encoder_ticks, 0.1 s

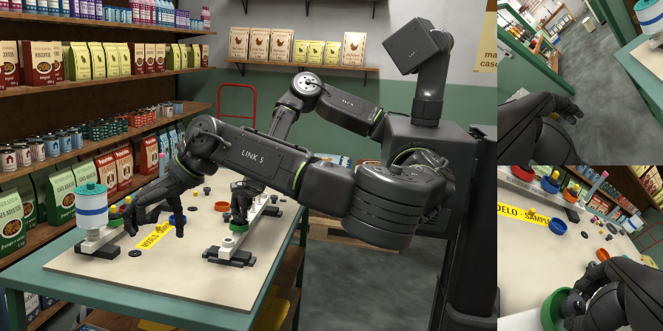R joints 114 7 -131 103 81 -77 143, 500 -69 103, 0 0 -100, 64 -76 0, 19, tips 11 22 105, 20 53 105, 5 53 105, -8 36 47, -18 35 42. L joints 126 76 -116 104 76 -68 41, 528 409 265, 0 0 -100, -98 -21 0, 69, tips 13 2 105, 20 -80 105, 5 -80 105, -8 -33 55, -18 -33 50. Torso joints 756. Base. Camera 207 1061 598, 23 -93 -28, -97 -25 5
3340,2126,553,3220,2973,1169,3677,19,11,22,105,20,53,105,5,53,105,-8,36,47,-18,35,42,3478,2917,731,3229,2915,1277,2520,69,13,2,105,20,-80,105,5,-80,105,-8,-33,55,-18,-33,50,756,0,0,2048

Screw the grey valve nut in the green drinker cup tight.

3338,2072,536,3135,3100,1130,3757,4,18,45,97,18,40,101,5,44,102,-8,35,48,-18,36,42,3477,2916,730,3227,2916,1278,2519,69,13,1,105,20,-80,105,5,-80,105,-8,-34,55,-18,-33,50,756,0,0,2048
